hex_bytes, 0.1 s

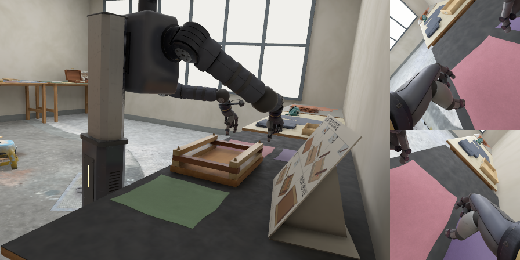R 405 284 1421, -1 100 0, 37 1 93, 41, tips 15 8 125, 15 85 126, 6 44 74, -10 40 66, -22 39 60. L 219 287 1523, 0 100 0, -58 0 -81, 42, tips 15 -8 125, 15 -86 125, 6 -43 75, -10 -41 65, -21 -39 59. Base. Camera 1160, 1 19 98, 100 -8 0

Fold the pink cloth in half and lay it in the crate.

80080080080080080091F800800800800800800800800800800800800800800800800800800800800800914800800800800800800800800800800800800800800800800800800
